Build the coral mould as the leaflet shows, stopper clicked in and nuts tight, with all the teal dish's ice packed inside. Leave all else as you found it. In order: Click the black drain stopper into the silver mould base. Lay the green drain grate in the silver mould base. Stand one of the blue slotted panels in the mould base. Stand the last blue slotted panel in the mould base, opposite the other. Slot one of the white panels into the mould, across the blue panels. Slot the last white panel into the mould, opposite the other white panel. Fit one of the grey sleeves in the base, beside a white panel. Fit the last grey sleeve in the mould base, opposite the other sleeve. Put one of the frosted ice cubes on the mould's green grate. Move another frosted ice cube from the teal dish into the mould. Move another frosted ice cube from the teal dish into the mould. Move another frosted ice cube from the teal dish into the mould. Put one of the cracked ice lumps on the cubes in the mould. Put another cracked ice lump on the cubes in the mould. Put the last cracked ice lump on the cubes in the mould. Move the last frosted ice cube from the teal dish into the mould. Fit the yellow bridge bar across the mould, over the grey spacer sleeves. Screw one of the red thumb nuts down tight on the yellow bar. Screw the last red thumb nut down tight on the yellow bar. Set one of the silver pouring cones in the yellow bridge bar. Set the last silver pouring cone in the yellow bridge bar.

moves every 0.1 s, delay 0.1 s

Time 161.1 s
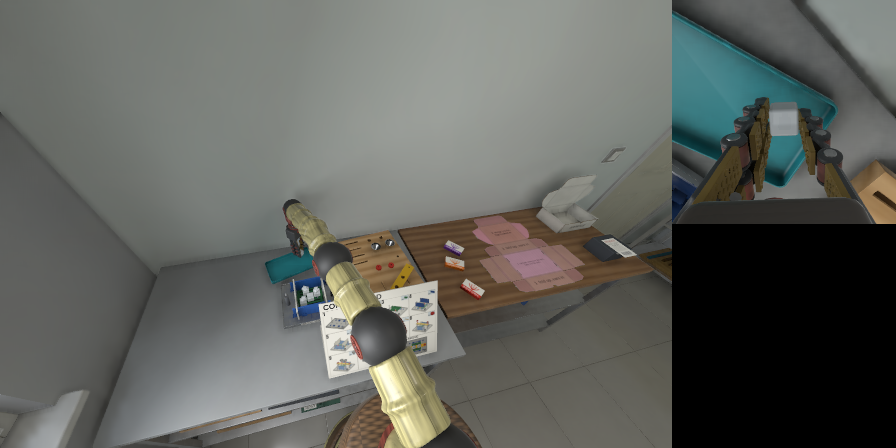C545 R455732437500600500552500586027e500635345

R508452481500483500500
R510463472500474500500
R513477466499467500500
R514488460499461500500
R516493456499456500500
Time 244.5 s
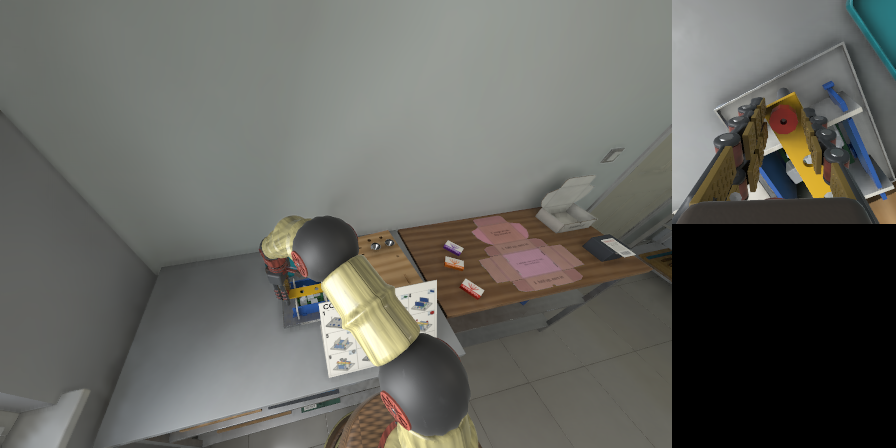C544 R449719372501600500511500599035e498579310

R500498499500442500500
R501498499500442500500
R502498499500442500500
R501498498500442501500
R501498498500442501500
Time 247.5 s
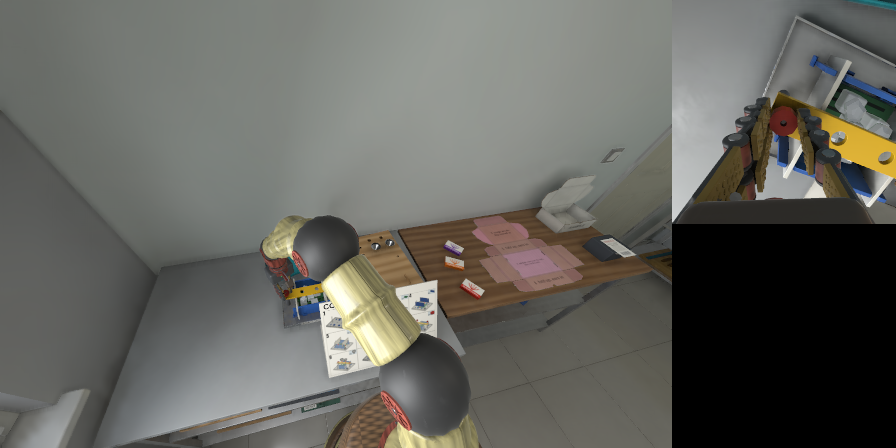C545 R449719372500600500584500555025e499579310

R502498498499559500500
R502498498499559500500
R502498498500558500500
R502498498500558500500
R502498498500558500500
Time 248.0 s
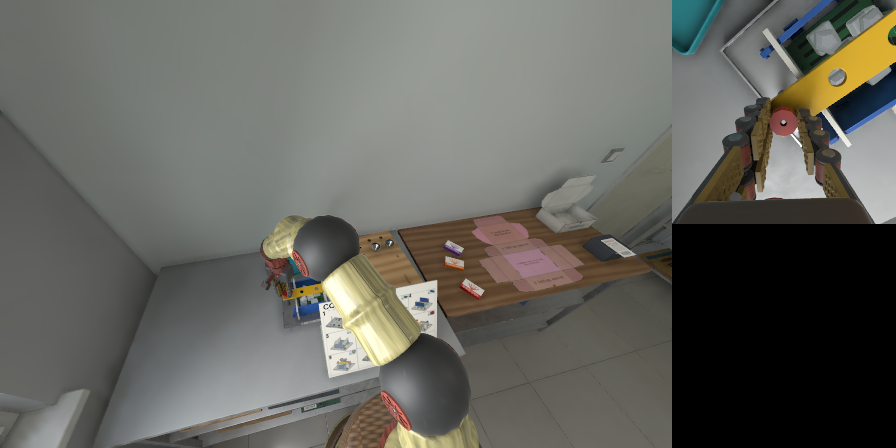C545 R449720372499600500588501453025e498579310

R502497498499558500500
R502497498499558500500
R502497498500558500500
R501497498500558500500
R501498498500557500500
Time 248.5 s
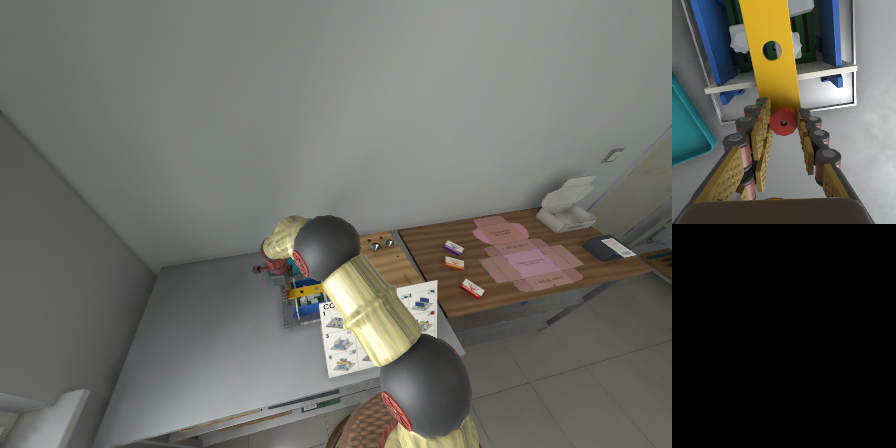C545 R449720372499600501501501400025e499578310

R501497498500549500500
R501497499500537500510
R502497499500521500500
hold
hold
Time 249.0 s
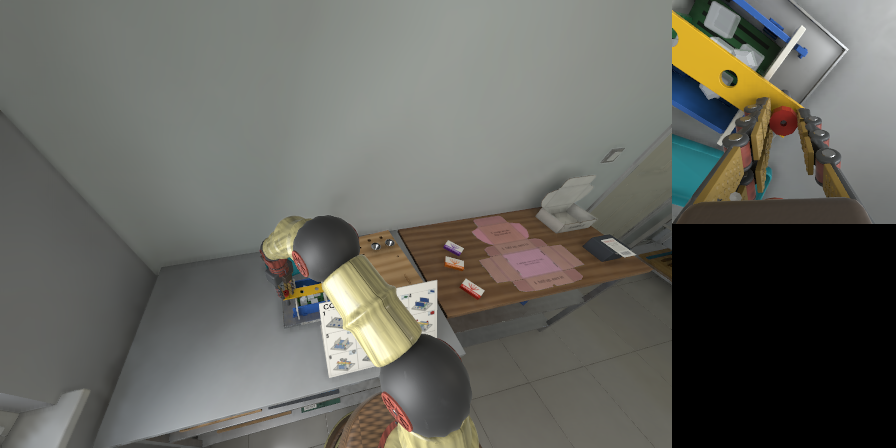C545 R449720372499600501438501421025e499578310

R501497499500500500500
hold
R500499499500497500500
R501499499500486500500
R501498499500473500500
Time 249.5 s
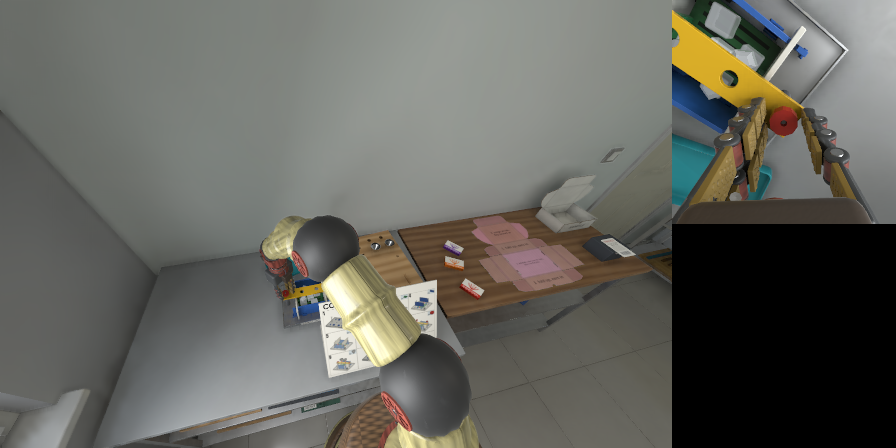C544 R449719372499600501441501419035e498578310

R502498499500459500500
R502498499500449500500
R502498499500445500500
R501498499500444500500
R501498499500444500500
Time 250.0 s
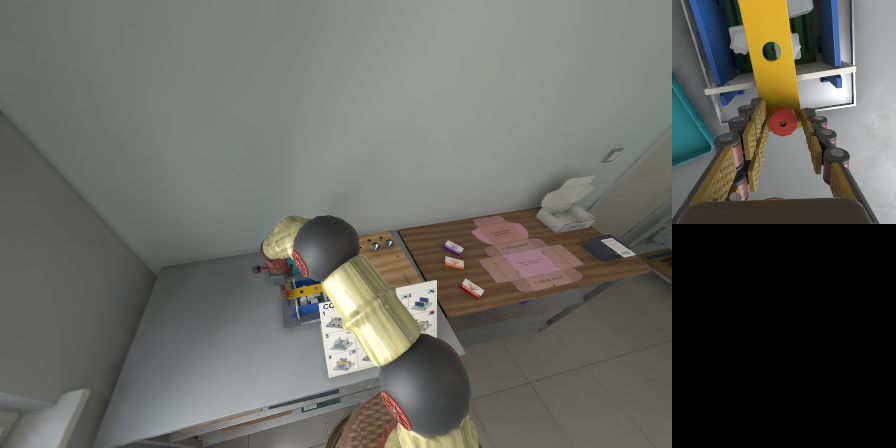C544 R449719372499600501521501402035e498578310

R501498499500444500500
R502498499500445500500
R502498499500445500500
R501498499500444500500
R501498500500444500500
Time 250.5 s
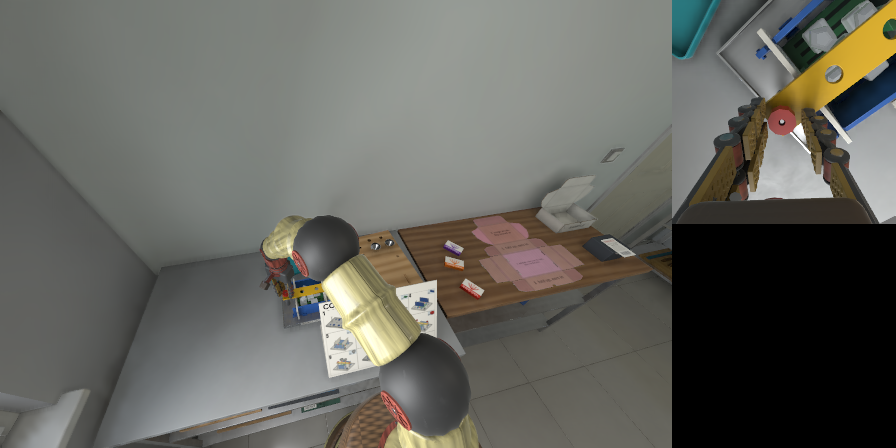C544 R449720372500600500595500468035e498579310

R501498500500444500500
R501498499500444500500
R501498499500445500500
R501498499500445500500
R501498499500444500500
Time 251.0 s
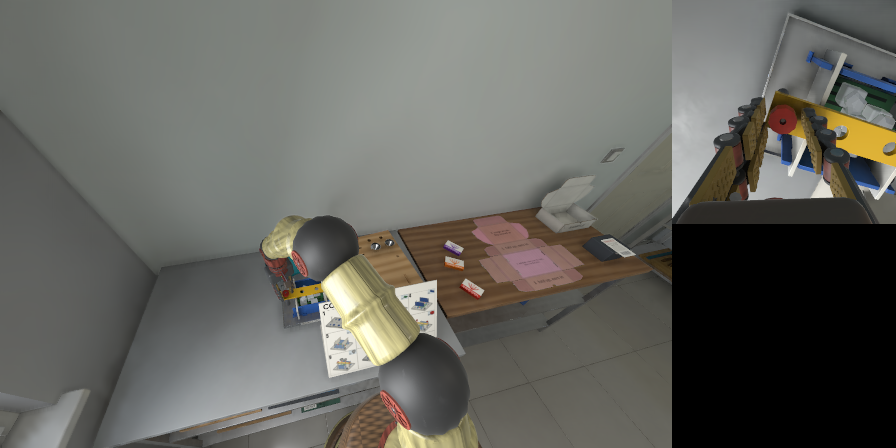C544 R449719372500600500576500565035e498579310

R501498499500444500500
R501498499500444500500
R500498499500444500500
R500498499500445500500
R501498499500445500500
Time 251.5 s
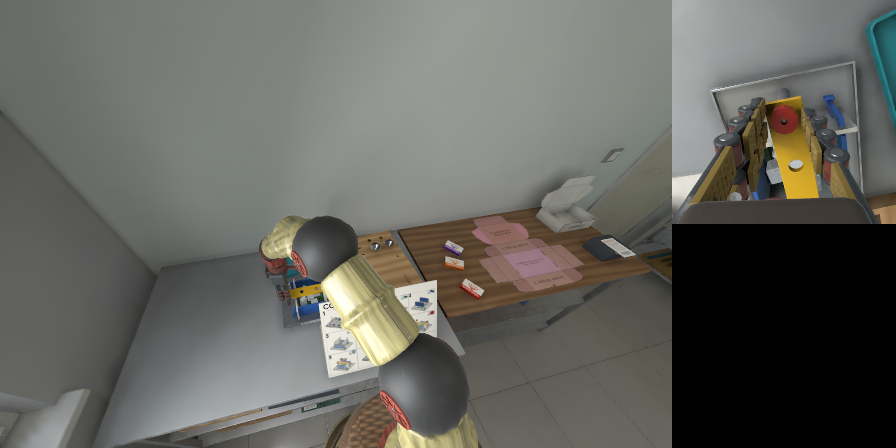C544 R449719372501600500483500599035e498579310

R501498499500444501500
R501498499500446501483
R502498499500454500500
R502498498501464500500
R501498498501479500500
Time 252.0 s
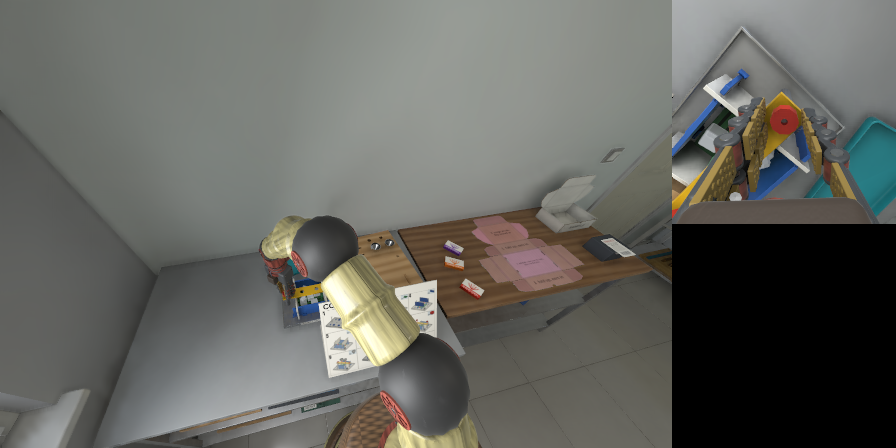C544 R449719372500600501411500545034e498579310

hold
hold
hold
hold
R502498499499500500490
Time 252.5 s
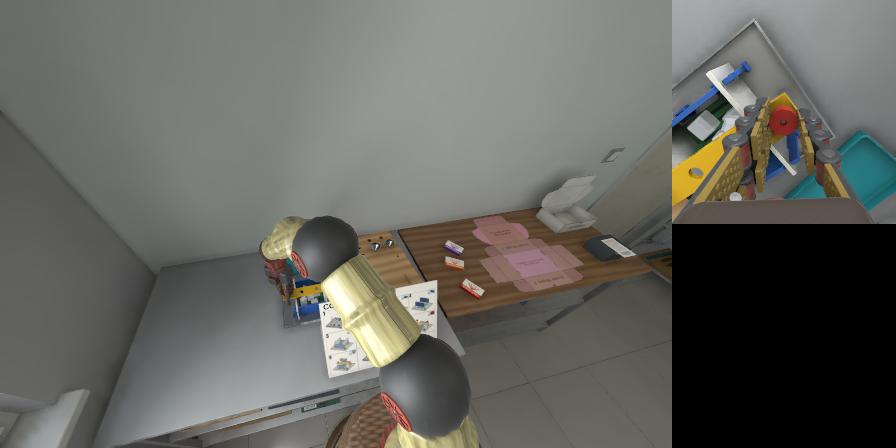C545 R449719372500600502406500534025e498578309

hold
hold
R502498498500514500500
R502498498500530500500
R502498499500543500500
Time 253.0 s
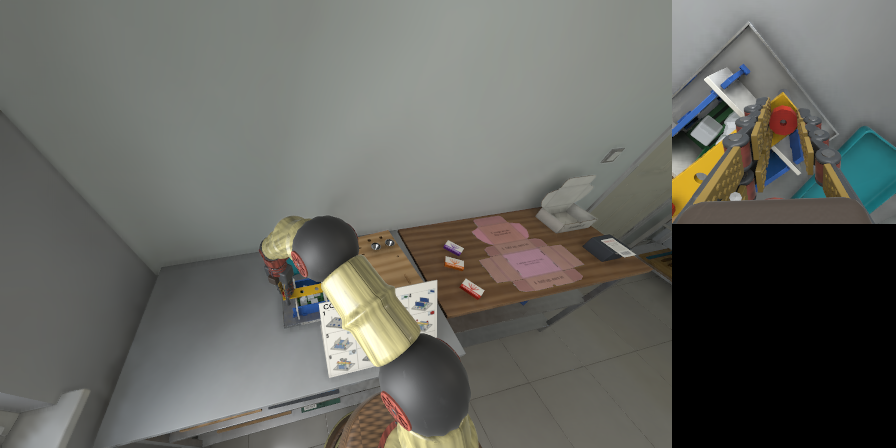C545 R449719372500600501411500546025e498579310

R502498499500551500500
R502498499500556500500
R502498499500557500500
R502498498500556500500
R502498498500556500500
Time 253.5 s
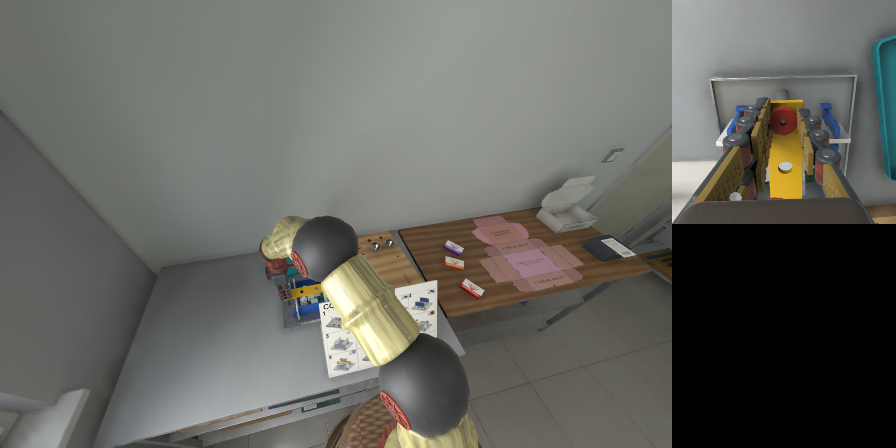C545 R449720372500600501486499599025e498579310

R502498498500556500500
R502498498500556500500
R502498498500556500500
R502498498500556500500
R502498498500557500500
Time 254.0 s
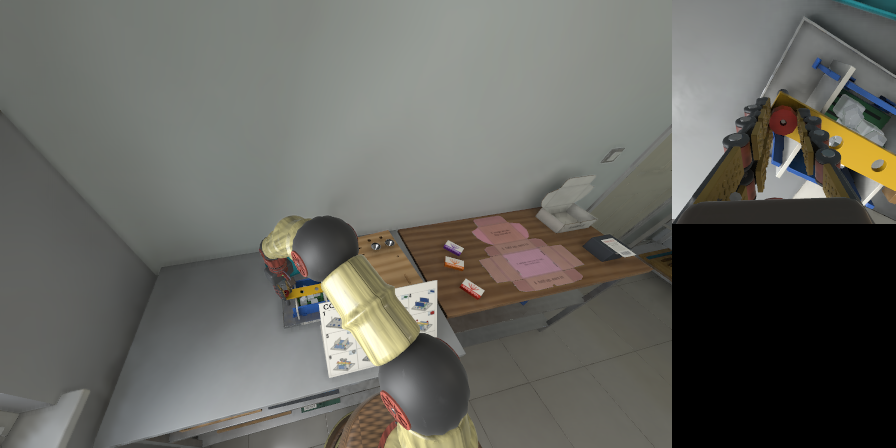C545 R449720372500600500578500563025e498579310

R502498498500557500500
R502498498500556500500
R502498498500556500500
R502498498500556500500
R502498498500556500500
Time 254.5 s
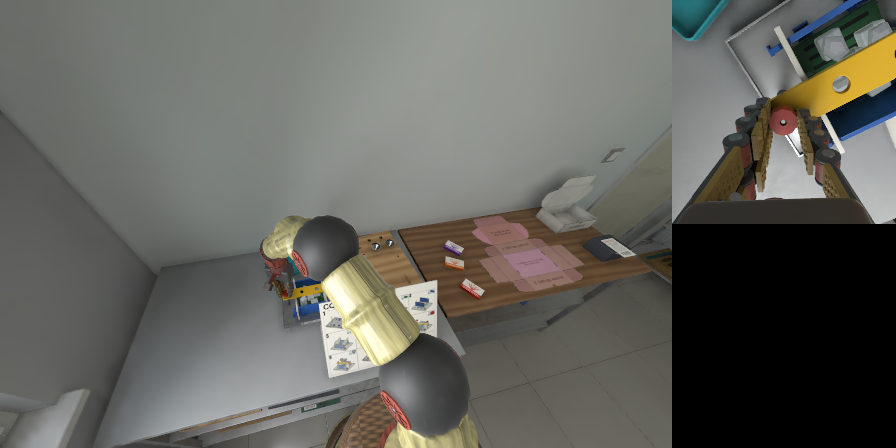C545 R449720372500600500594500466025e498579310

R502498498500556500500
R502498498500556500500
R502498498500556500500
R502498499500556500500
R502498499500556500500
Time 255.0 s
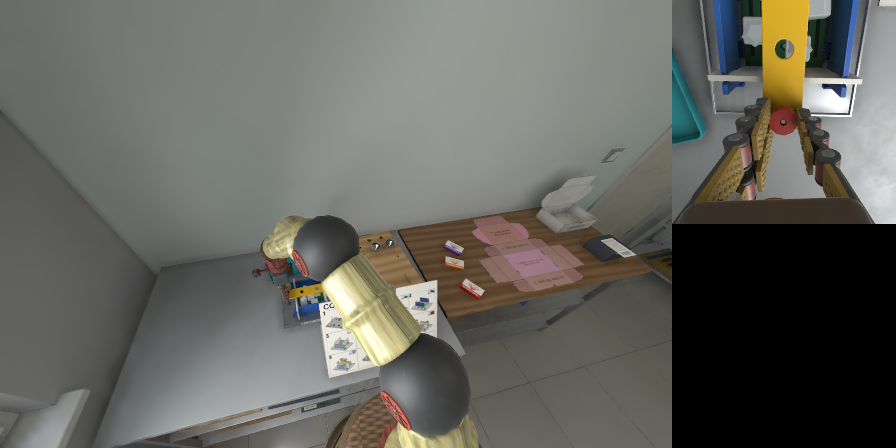C545 R449720372499600500519500402025e499579310

R502498499500555500500
R502498499500547500500
R502498499500537500510
R502498499500521500500
hold
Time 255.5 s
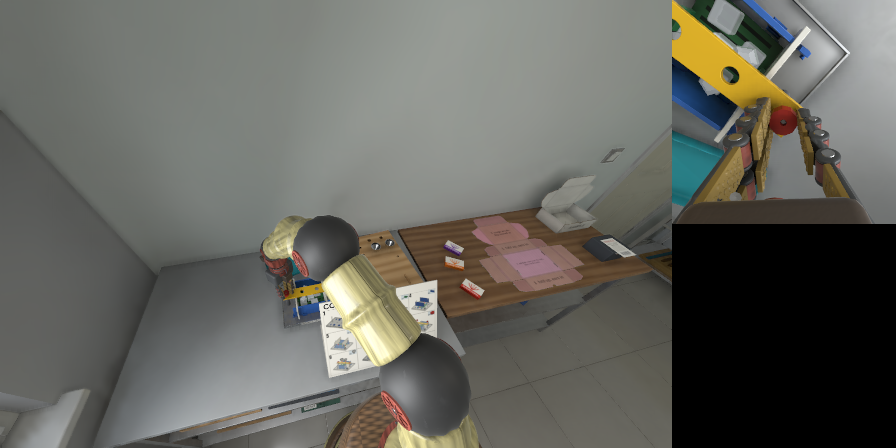C544 R449720372499600501440500420025e499579310

R502498499500501500500
hold
hold
R500498499501498500500
R501498499501486500500
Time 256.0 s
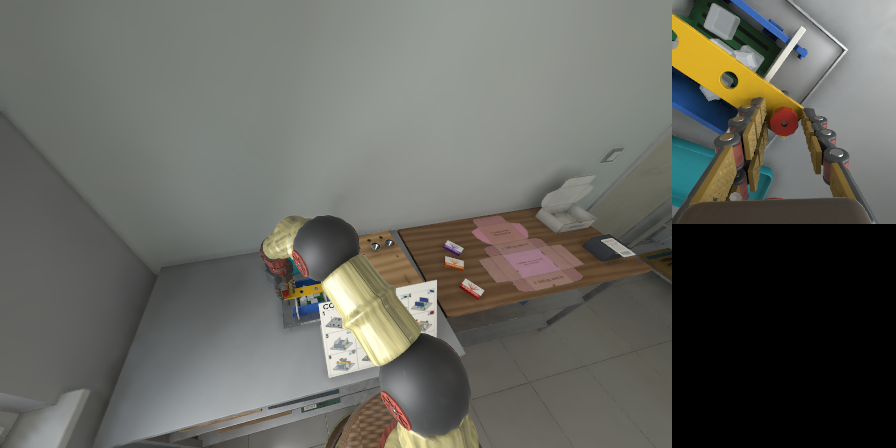C544 R449720372499600501439500421035e498579310

R501498498500472500500
R502498499500459500500
R502498499500450500500
R502498499500445500500
R501498499500444500500
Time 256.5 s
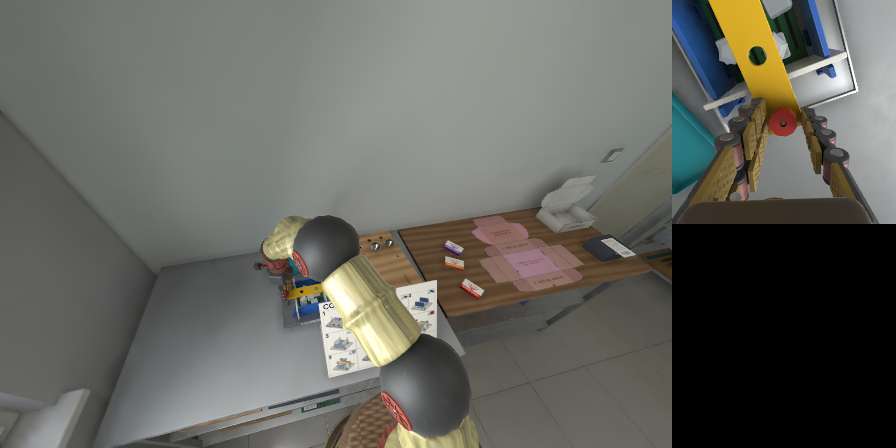C544 R449720372499600501501501400035e498578310

R501498499500444500500
R501498499500445500500
R501498500500445500500
R501498500500444500500
R502498499500444500500
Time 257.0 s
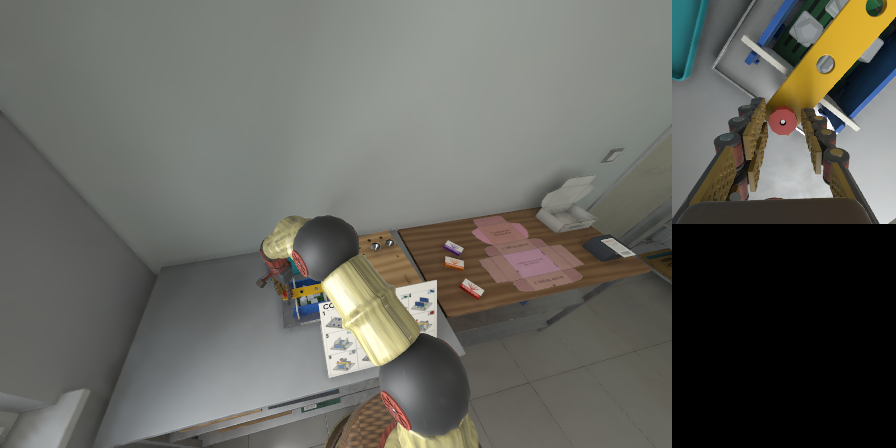C544 R449720372500600500586500449035e498579310

R502498499500444500500
R501498499500444500500
R501498499500445500500
R501498499500445500500
R501498499500444500500
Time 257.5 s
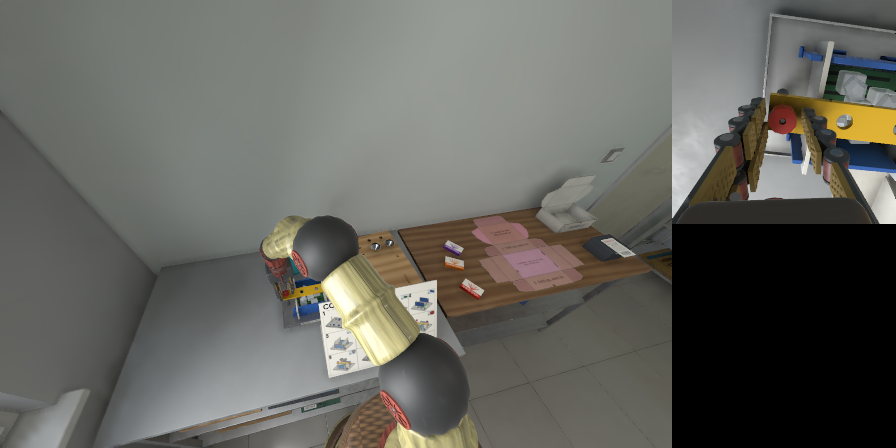C544 R449720372500600500588500548035e498579310

R500498499500444500500
R500498499500444500500
R501498499500444500500
R501498499500445500500
R501498499500445500500
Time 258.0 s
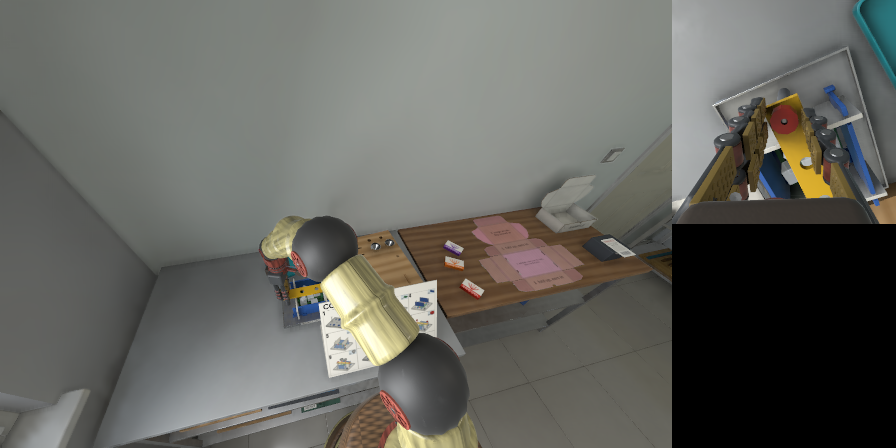C544 R449720372501600500504500600035e498579310

R501498499500444501500
R501499499500444501500
R501498499501446500479
R501498499501454500500
R501498499500464500500
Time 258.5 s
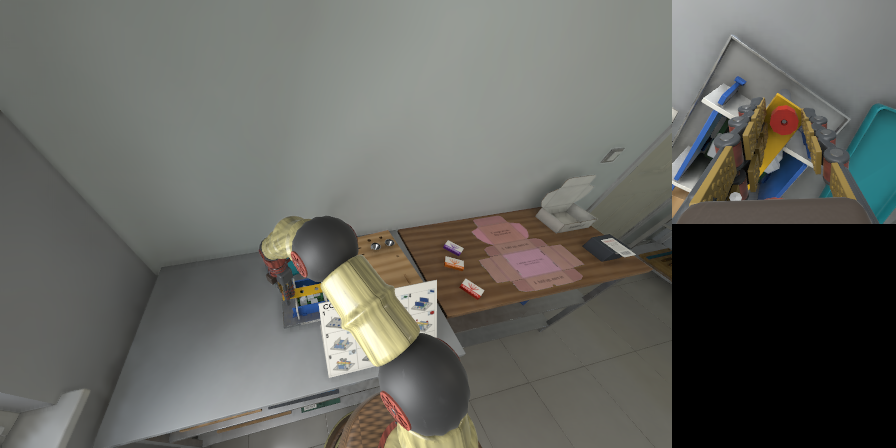C545 R449720372500600501418500557035e498579310

R502498499500479500500
hold
hold
hold
hold
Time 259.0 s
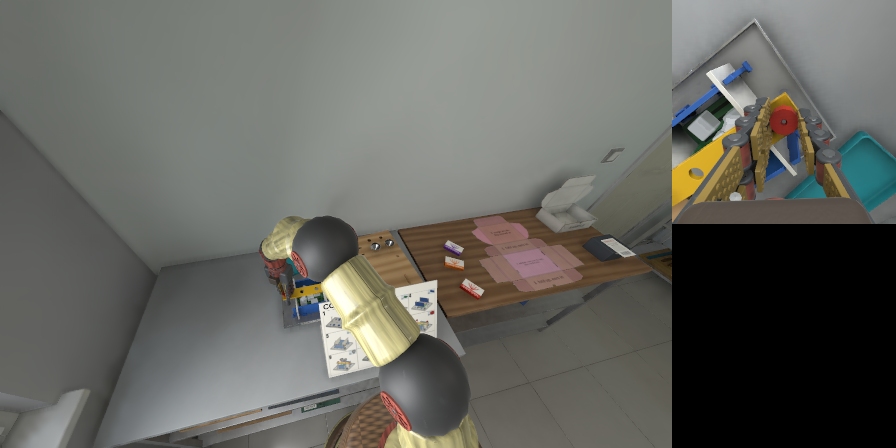C545 R449720372500600501406500534025e498579310

hold
R501498499500513500500
R501498499500528500500
R501498499500541500500
R501498499500549500500
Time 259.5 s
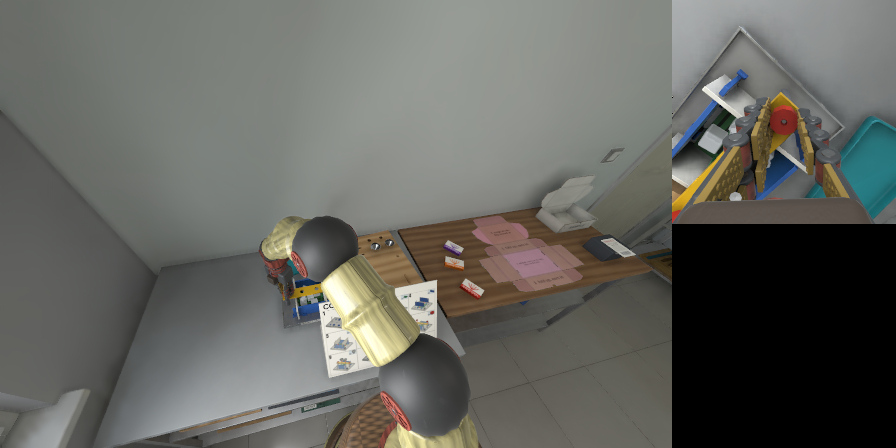C544 R449720372500600501419500558025e498579310

R501498499500552500500
R502498499500553500500
R502498499500554500500
R502498499500554500500
R502498499500553500500
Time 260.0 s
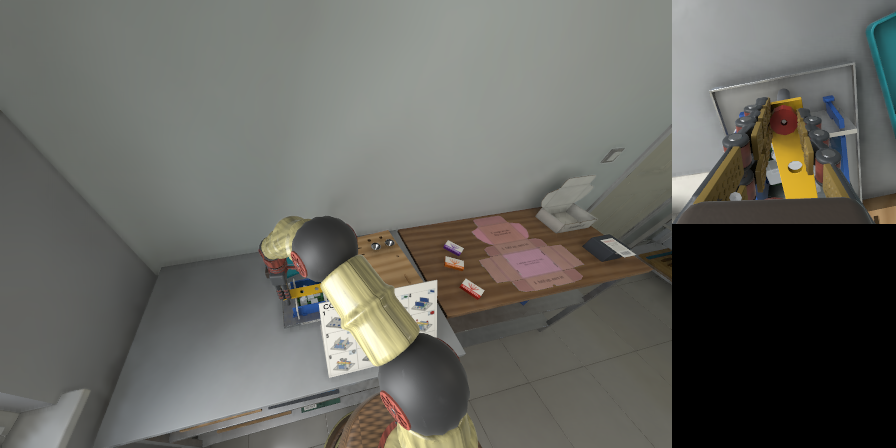C544 R449720372501600501502499600025e498579310

R502498499500553500500
R502498499500554500500
R502498499500554500500
R502498499500554500500
R502498499500552500500
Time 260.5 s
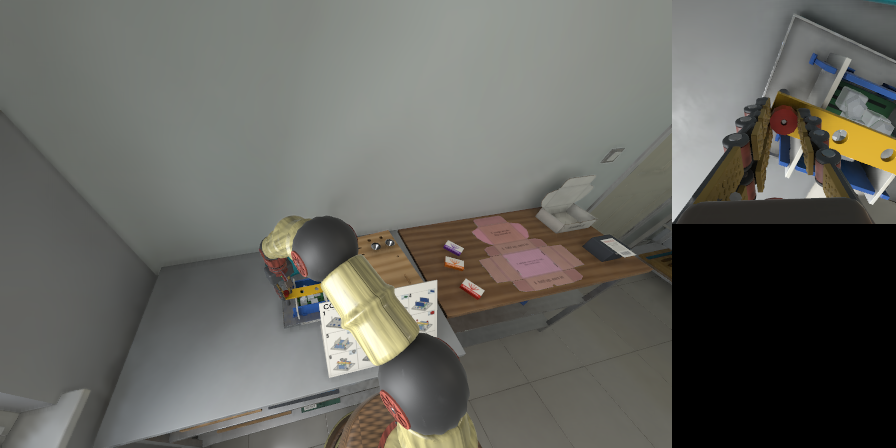C545 R449720372501600500585500553025e498579310

R502498499500545500500
R502498499500536500500
R502498499500527500500
R503498499500522500500
R503498499500520500500
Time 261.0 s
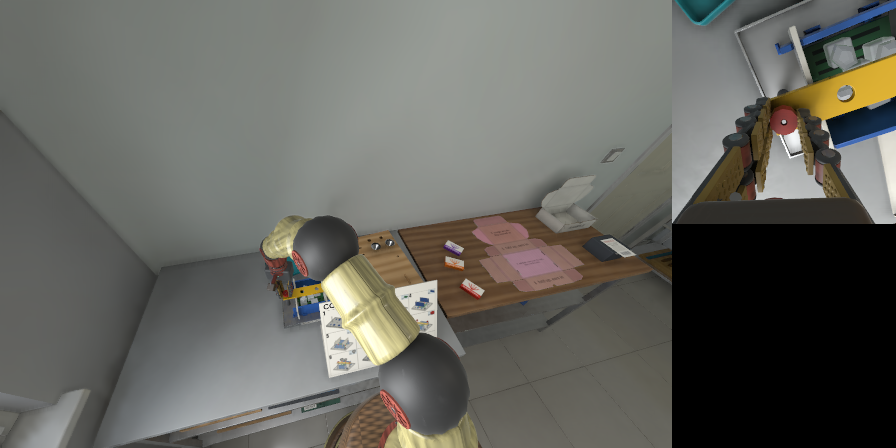C545 R449720372500600499599500487025e498579311

R503498499500519500500
R502498499500519500500
R502498498500519500500
R502498498501519500500
R503498498500519500500
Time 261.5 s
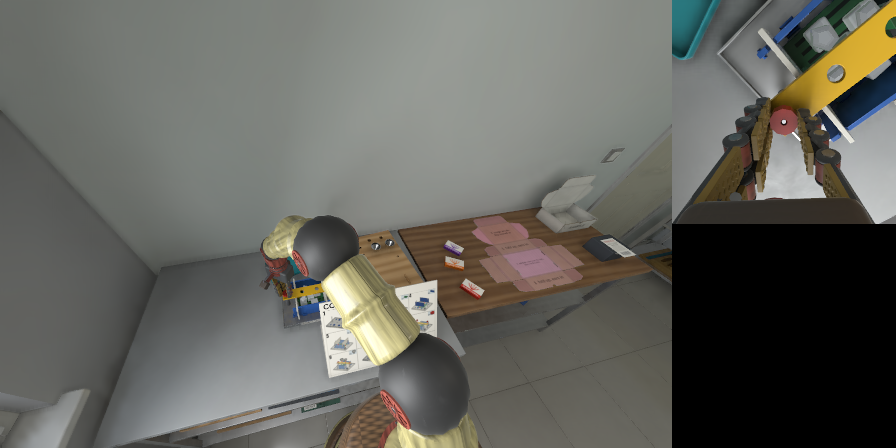C545 R449720372499600500589500454025e498579310

R503498499500515500500
R503498499500510500500
R503498499500508500500
R503498498500508500500
R502498498500508500500
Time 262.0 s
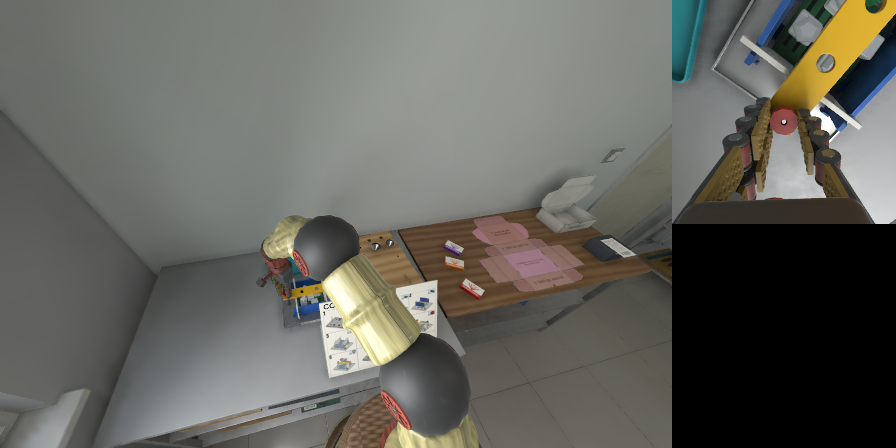C545 R449720372499600500578501438025e499579310

R502498498500508500500
R501498499500498500500
hold
hold
hold
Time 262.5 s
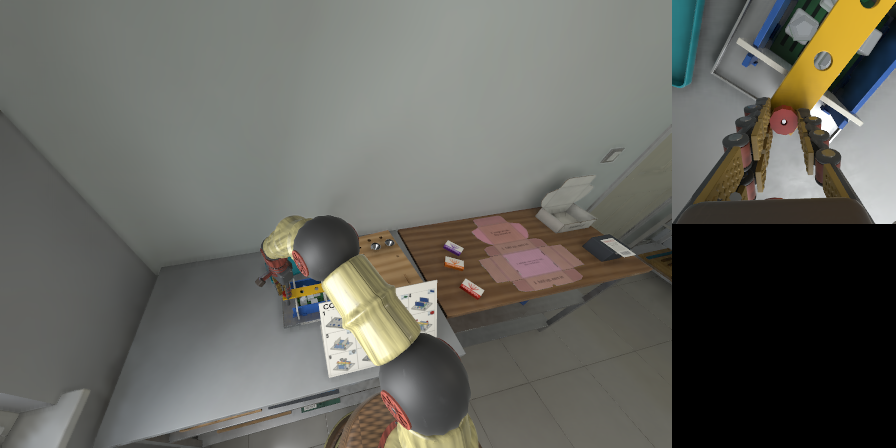C544 R449720372499600500576501435025e498579310

hold
R502498499500498500513
R502497499
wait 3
R501497499
R500498499500500500500
